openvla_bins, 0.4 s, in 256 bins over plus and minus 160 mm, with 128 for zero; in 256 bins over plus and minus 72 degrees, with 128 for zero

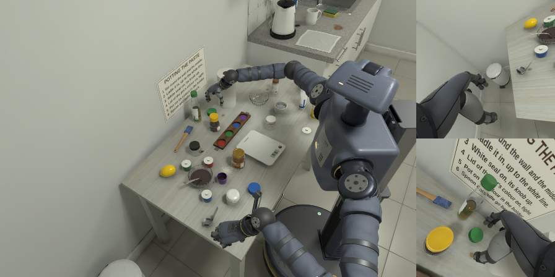R 40 -212 1664, 8 68 73, -84 -35 42, 70, tips 15 4 124, 23 89 125, 6 89 125, -10 40 66, -22 39 59. L 79 357 1036, 8 67 73, 99 5 -15, 66, tips 15 -6 125, 24 -88 126, 7 -87 125, -10 -40 66, -21 -40 59. Base. Camera 1957, -7 -68 -73

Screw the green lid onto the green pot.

112 128 171 128 130 130 187 128 128 128 128 128 128 128 128 128 128 128 128 128 128 128 128 128 128 128 128 128 176 128 128 128 128 128 128 128 128 128 128 128 128 128 128 128 128 128 128
